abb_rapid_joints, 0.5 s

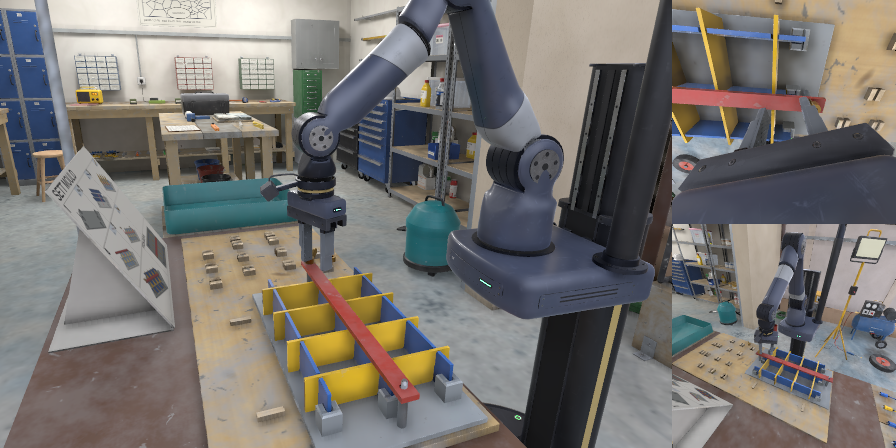R joints -1 37 95 0 48 156, 486 10 107, 0 0 -100, 43 -90 0, 46. Torso joints 531. Base. Camera 664 752 434, -26 -91 -32, -96 28 1
MoveAbsJ [-1.2,36.8,94.7,0.1,48.5,155.7], vmax, fine, tool0;
g_MoveTo 45.7;
Set_torso [531.4];
Set_base [0.0,0.0,0.0];

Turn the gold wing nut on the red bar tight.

MoveAbsJ [3.8,36.8,94.9,0.3,48.2,150.4], vmax, fine, tool0;
g_MoveTo 45.8;
Set_base [0.0,0.1,0.0];
